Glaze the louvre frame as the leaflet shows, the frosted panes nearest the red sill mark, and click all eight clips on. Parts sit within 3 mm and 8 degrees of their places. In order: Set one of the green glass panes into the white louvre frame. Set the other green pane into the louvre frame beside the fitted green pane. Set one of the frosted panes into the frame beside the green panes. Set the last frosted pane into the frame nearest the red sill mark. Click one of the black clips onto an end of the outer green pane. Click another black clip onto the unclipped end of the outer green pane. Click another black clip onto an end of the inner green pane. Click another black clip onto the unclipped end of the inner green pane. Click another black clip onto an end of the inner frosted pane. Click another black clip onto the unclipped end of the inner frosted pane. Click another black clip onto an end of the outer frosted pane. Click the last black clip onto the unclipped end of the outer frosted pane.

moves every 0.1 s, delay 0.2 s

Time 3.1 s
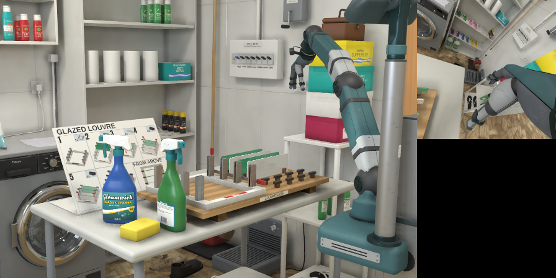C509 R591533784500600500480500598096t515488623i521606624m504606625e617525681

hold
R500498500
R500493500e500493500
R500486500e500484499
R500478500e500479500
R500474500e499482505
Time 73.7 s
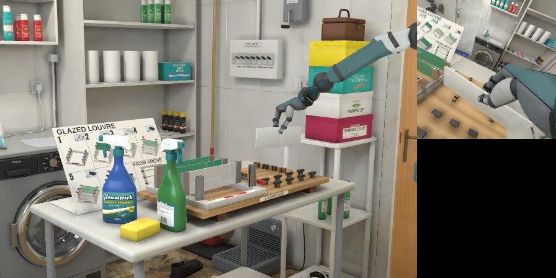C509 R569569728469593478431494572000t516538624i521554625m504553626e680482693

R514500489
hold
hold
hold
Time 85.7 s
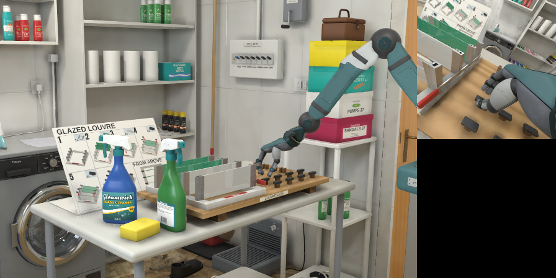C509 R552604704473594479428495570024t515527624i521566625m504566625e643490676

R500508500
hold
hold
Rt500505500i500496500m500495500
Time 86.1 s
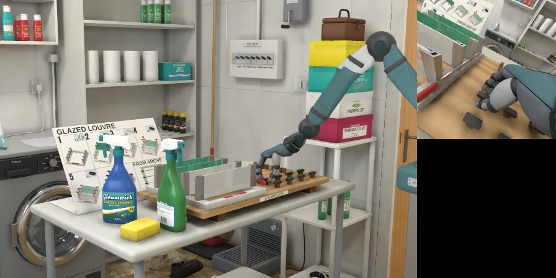C509 R552608704473594479428495570024t515527624i521566625m504566625e640492677

hold
Rt500505500m500495500
Rt500504500i500496500m500495500
Rt499504500i500496500m500495500
Rt499504500i500496500m500495500
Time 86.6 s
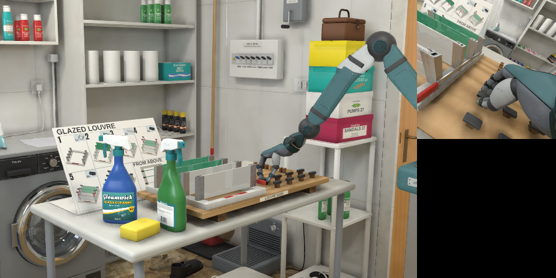C509 R552608704473594479429495570015t516532624i521562625m504561625e640492677

Rt500501500i501500500m500499500
Rt501508497i500496498m500498498
Rt501515495i500492497m500496497
Rt502518493i499489496m500494497
hold
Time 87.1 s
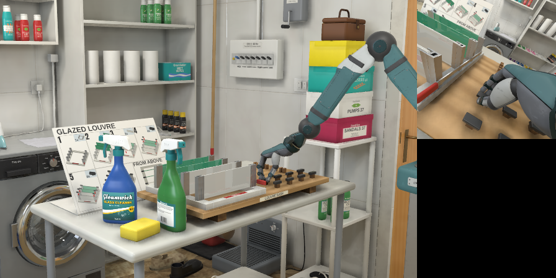C509 R552608704473594479429495570011t516534625i521560625m504559626e640492677

hold
R500495500t501516494m500493497
R500487501
R501477501
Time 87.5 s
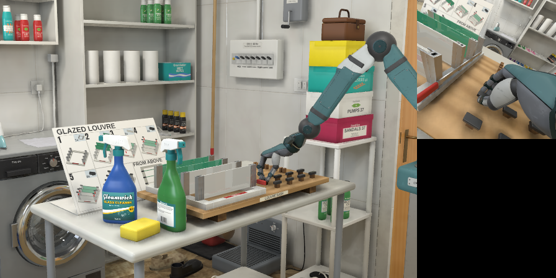C509 R552608704473594479429495570009t516536624i521560625m504559625e640492677

R500468500
R495459502
R488455504
R475461510
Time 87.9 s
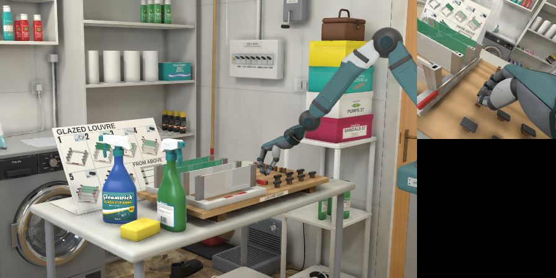C509 R552600704473594479429495570009t516535624i521560625m503558625e645489675

R463472514
R455486518
R452495519
R451499520
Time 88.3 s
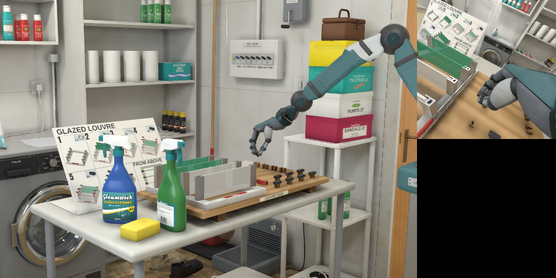C509 R543584708473594479429495570009t516535624i521560625m503558625e647487674

R451500520
R452500519
R456500518
R466501514
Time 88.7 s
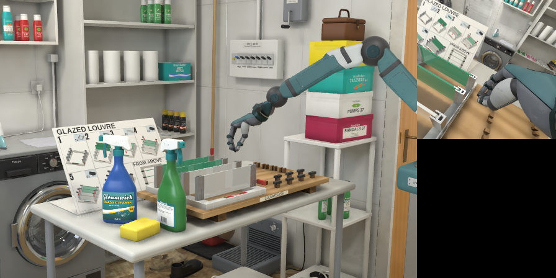C509 R522583715474594479428496570009t516535624i521560625m503558625e633498680

R478501510
R489500505
hold
hold
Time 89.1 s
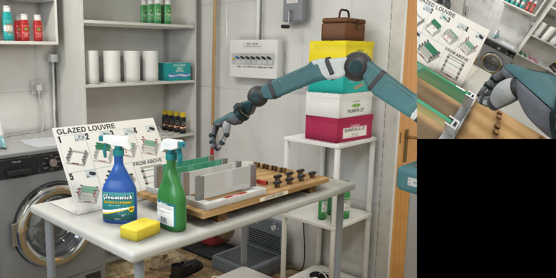C509 R508583721474594479428496570009t516535624i521560625m503558625e623509684

hold
B503500500
B511500500
B524500500
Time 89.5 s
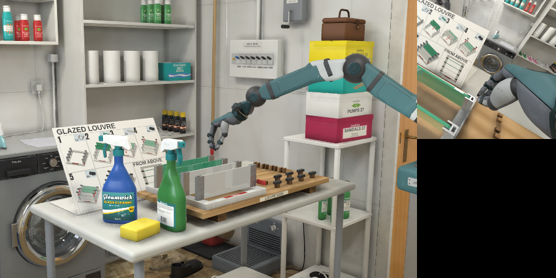C509 R507583722473594479429495570009t516535624i521560625m503558625e623510684

B537500500
B548500500
B556500500
B562500500
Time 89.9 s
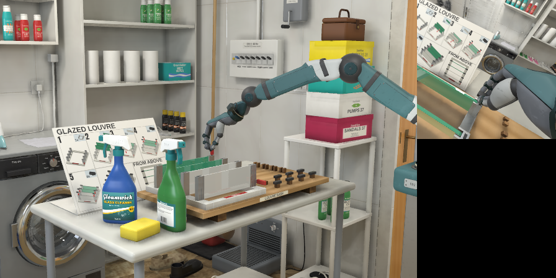C509 R501582716473594479429495570009t516535624i521560625m503558625e616510678

B566500499
B567500499
Rt500516494i500489496m501493497 B565500499
B561500500
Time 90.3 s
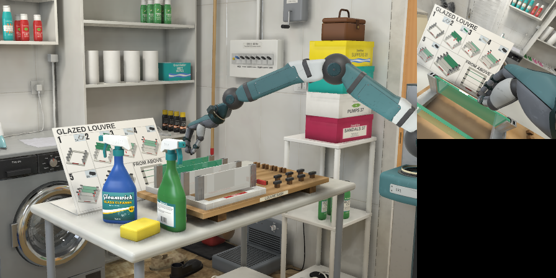C509 R483583698473594479429495570009t516535624i521560625m503558625e599510660

B554500500
B545500500
B534500500
B521500500
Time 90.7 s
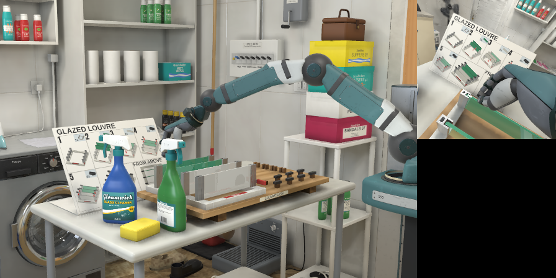C509 R465583680473594479429495570009t515535624i521559625m504558625e581510642

hold
hold
R501500501 B500500500
R500505499
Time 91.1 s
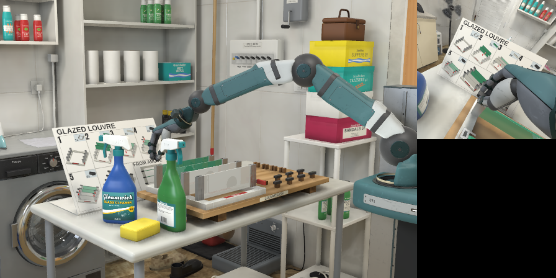C509 R457583673473594479429495570009t515535624i521559625m504558625e573510635

R500509498501499500500
R501507499
hold
hold
